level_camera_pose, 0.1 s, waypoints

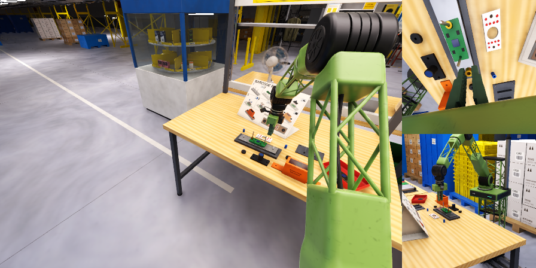R 400 567 792, 1 100 0, 62 -1 78, 13. Base. Camera 666, 0 58 82, 100 0 0
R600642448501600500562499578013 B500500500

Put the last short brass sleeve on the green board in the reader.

R595640446500600500563500578009
